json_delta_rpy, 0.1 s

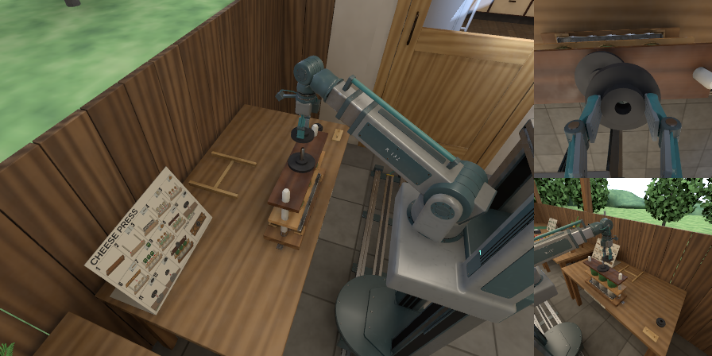R 520 -189 374, 0 -1 -100, 0 -100 1, 48. Base. Camera 331 652 1030, 25 -64 -73, -93 -36 -1

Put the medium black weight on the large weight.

{"arm": {"position": {"x": -2.7, "y": 7.1, "z": -3.2}, "grip": 0.39}}
